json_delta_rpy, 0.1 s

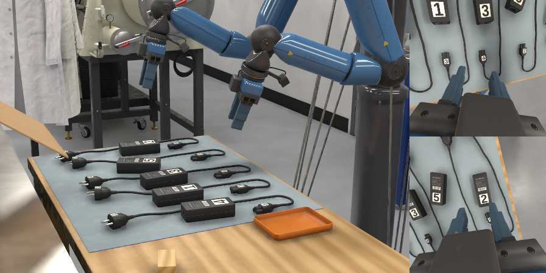R 560 -82 1069, 24 11 -96, 29 -96 -4, 40. L 301 193 1030, 31 -16 -94, 11 -97 21, 44. Base. Camera 364 1772 1445, 1 -96 -28, -100 -1 0

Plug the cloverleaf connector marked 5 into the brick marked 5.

{"right": {"position": {"x": -12.8, "y": -5.6, "z": -8.1}, "rotation": {"roll": 0.8, "pitch": -2.8, "yaw": 3.1}, "grip": 0.42}, "left": {"position": {"x": 6.2, "y": -17.3, "z": 9.2}, "rotation": {"roll": -2.5, "pitch": -3.2, "yaw": 1.6}}}
